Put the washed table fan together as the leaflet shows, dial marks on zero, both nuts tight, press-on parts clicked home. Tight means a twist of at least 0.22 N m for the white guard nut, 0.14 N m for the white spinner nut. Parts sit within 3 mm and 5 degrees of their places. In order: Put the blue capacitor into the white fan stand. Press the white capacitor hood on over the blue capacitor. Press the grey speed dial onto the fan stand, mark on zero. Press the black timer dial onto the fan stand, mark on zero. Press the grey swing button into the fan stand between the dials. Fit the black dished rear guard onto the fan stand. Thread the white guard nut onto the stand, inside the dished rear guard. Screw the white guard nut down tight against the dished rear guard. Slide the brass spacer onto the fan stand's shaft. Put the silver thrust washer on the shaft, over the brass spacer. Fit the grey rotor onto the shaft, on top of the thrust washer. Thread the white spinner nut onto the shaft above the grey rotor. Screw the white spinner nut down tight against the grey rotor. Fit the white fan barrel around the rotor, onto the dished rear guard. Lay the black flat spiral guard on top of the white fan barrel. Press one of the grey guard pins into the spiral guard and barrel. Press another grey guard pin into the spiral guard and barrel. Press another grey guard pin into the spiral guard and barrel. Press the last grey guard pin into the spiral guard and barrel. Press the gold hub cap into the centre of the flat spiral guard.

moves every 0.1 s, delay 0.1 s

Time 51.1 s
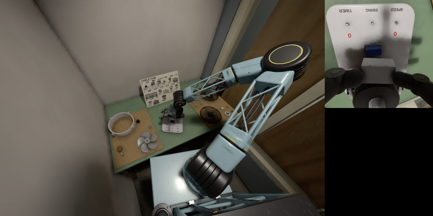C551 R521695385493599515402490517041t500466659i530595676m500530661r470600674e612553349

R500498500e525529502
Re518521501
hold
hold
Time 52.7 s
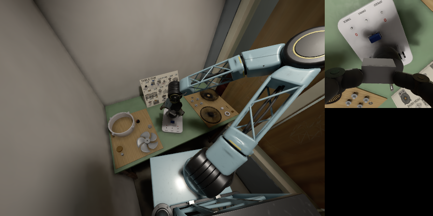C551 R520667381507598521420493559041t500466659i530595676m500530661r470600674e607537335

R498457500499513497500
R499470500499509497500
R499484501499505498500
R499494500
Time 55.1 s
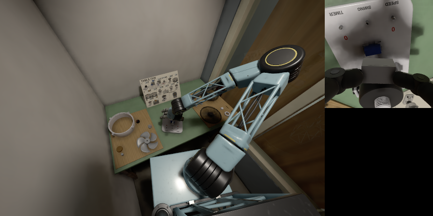C551 R520697383495595531405486529041t500466659i530595676m500530661r470600674e612557352

hold
Re488486498
Re475472495
Re468466494
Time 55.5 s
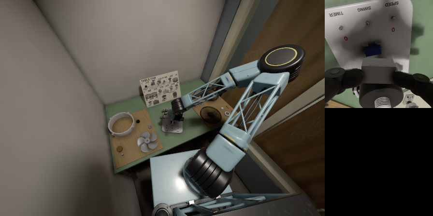C551 R520697383495595531405486529041t500466659i530595676m500530661r470600674e611555351

Re467468494
Re467470494
Re467473493
Re467475493
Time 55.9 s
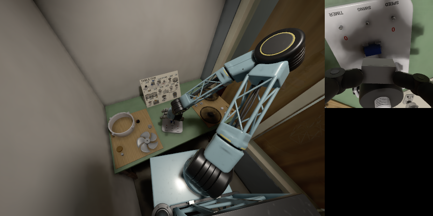C551 R521697383495595531405486529041t500466659i530595676m500530661r470600674e598543349

Re467477493
Re467479494
Re468481494
Re469483494
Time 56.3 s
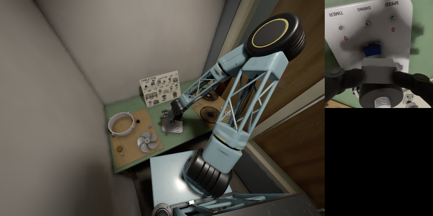C551 R521696383495595531405486529041t500466659i530595676m500530661r470600674e585533347

Re470485494
Re470486494
Re471487494
Re473489494
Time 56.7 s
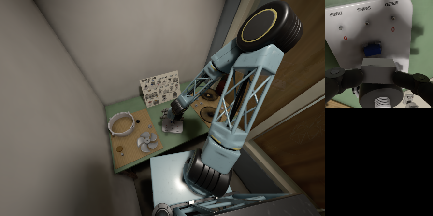C551 R521696383495595531405486529041t500466659i530595676m500530661r470600674e573527344

Re474490494
R500500500e475492495
Re476492495
Re478493496
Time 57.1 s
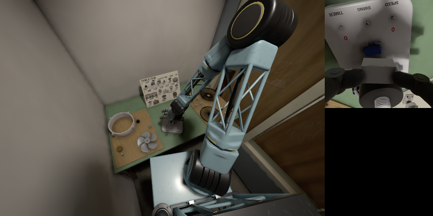C551 R521696383495595531405486529041t500466659i530595676m500530661r470600674e562523342

Re479494496
Re480495496
Re480495496
Re481496496
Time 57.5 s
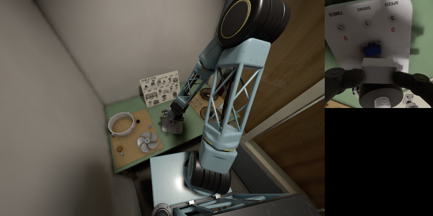C551 R521696383495595531405486529041t500466659i530595676m500530661r470600674e554521341

Re482496496
Re483497496
Re484497497
Re485498497
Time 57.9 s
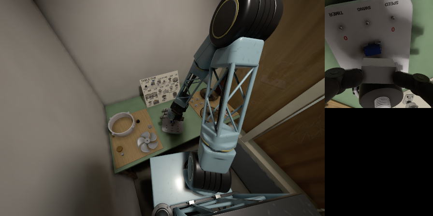C551 R521696383495595531405486529041t500466659i530595676m500530661r470600674e547519339

Re486498497
Re486498497
Re487498497
Re487499497
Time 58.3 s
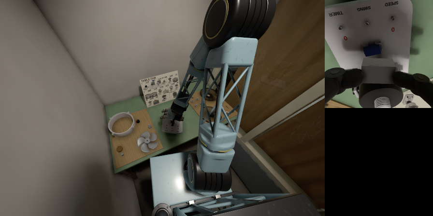C551 R521696383495595531405486529041t500466659i530595676m500530661r470600674e542519338

hold
Re492499498
hold
hold
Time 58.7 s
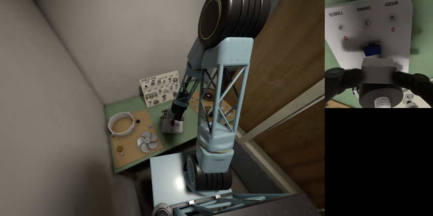C551 R521696383495595531405486529041t500466659i530595676m500530661r470600674e538518337

hold
R502504501497496500500
R503508502494492500500
R504510503493490500500
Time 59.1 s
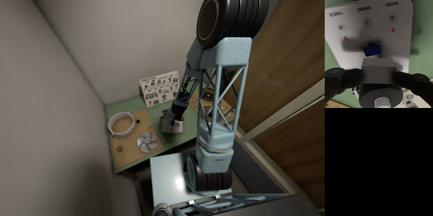C551 R521697383495595529405487527041t500466659i530595676m500530661r470600674e538518338

R504509503493490500500
R504509502493491500500
R504509503493491500500
R502506502
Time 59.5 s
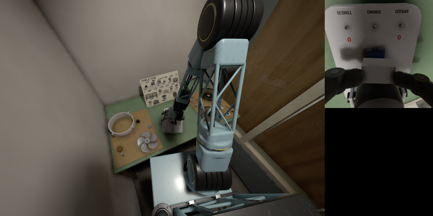C551 R522701384492598519402489515041t500466659i530595676m500530661r470600674e540521342

hold
R500500500500500500500
hold
hold
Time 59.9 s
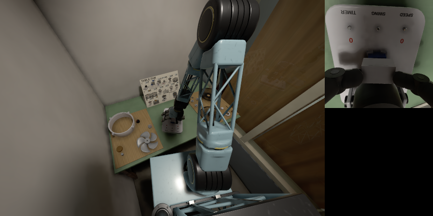C551 R523702384491599515401489510041t500466659i530595676m500530661r470600674e540523345

hold
hold
R500511500
R500521500
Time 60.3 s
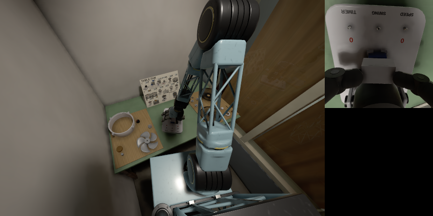C551 R523703384491599515401489510041t500466659i530595676m500530661r470600674e540523345

R500523500
R500516500
R499507500
R498503503500500499500
